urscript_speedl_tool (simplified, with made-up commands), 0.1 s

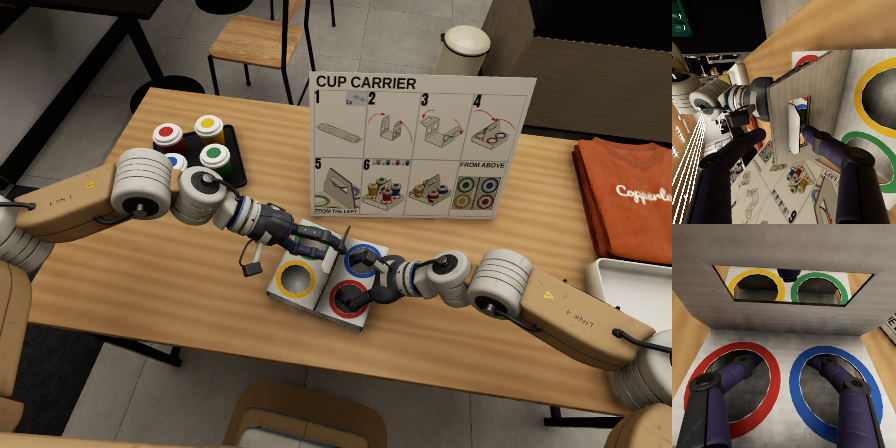R 37 662 247, -68 69 25, 34 0 94, 47, tips 0 -33 146, 0 31 146. L 8 554 256, 84 53 -12, -51 84 19, 41, tips 0 29 146, 0 -29 146. Base. Camera 678, 3 87 49, 100 -3 0

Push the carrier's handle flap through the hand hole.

right: speedl(in_tool([-0.007, -0.008, 0.009, 0.00, 0.00, 0.00]), a=5)
right: rq_move(156)
right: set_thumb([0.000, 0.000, 0.000])
right: set_index([0.000, 0.012, 0.002])
left: speedl(in_tool([0.003, -0.006, 0.005, 0.00, 0.00, 0.00]), a=5)
left: rq_move(191)
left: set_thumb([0.000, -0.061, -0.007])
left: set_index([0.000, 0.104, -0.021])
set_base([0.000, 0.000, 0.00])
